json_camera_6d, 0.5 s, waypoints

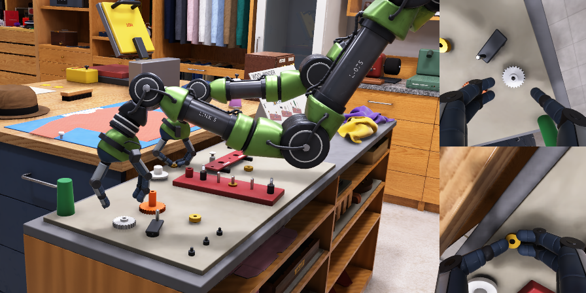R -137 60 1503, -5 96 27, 96 -3 28, 11, tips 0 -14 128, 12 14 131, -12 14 131. L -211 110 1082, 0 95 30, -85 16 -50, 56, tips 0 37 146, 12 -36 146, -12 -36 146. Base. Camera 480, 5 -96 -27
{"right": {"position": [-0.137, 0.060, 1.503], "rotation": [-0.282, -0.267, 0.921, 0.958, -0.033, 0.284], "gripper": 0.011, "thumb": [0.000, -0.014, 0.128], "index": [0.012, 0.014, 0.131], "middle": [-0.012, 0.014, 0.131]}, "left": {"position": [-0.211, 0.110, 1.082], "rotation": [0.520, 0.253, -0.816, -0.854, 0.156, -0.496], "gripper": 0.056, "thumb": [0.000, 0.037, 0.146], "index": [0.012, -0.036, 0.146], "middle": [-0.012, -0.036, 0.146]}, "base": [0.000, 0.000, 0.000]}

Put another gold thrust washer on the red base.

{"right": {"position": [-0.119, 0.015, 1.471], "rotation": [-0.295, -0.268, 0.917, 0.954, -0.032, 0.298], "gripper": 0.008, "thumb": [0.000, -0.013, 0.128], "index": [0.012, 0.011, 0.130], "middle": [-0.012, 0.012, 0.130]}, "left": {"position": [-0.211, 0.110, 1.082], "rotation": [0.520, 0.253, -0.816, -0.854, 0.156, -0.496], "gripper": 0.057, "thumb": [0.000, 0.038, 0.146], "index": [0.012, -0.036, 0.146], "middle": [-0.012, -0.036, 0.146]}, "base": [0.000, 0.000, 0.000]}
